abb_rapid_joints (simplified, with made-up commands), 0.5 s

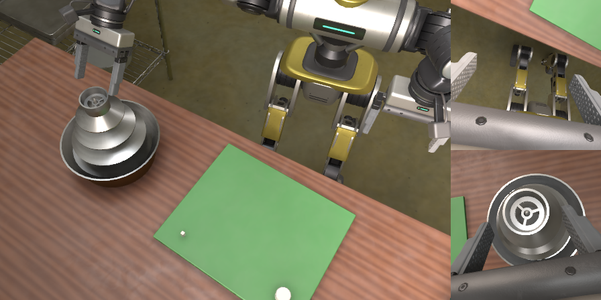R joints 138 82 -109 106 -95 87 31, 451 -443 1122, 57 -10 -82, -17 -99 0, 82. L joints 127 41 -94 101 -58 105 -118, 383 168 1139, 0 0 -100, 0 -100 0, 110. Torso joints 369. Base. Camera 893 12 1745, -51 -19 -84, -35 94 0
T_ROB_R: MoveAbsJ [138.5,82.4,-109.1,105.6,-95.1,86.6,31.3], v10, fine, tool0;
T_ROB_R: g_MoveTo 81.6;
T_ROB_L: MoveAbsJ [127.2,41.4,-94.1,100.5,-58.3,104.8,-117.7], v10, fine, tool0;
T_ROB_L: g_MoveTo 110.0;
Set_torso [368.5];
Set_base [0.0,0.0,0.0];

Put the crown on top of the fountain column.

T_ROB_R: MoveAbsJ [143.4,83.1,-103.2,107.6,-91.6,96.9,32.0], v150, fine, tool0;
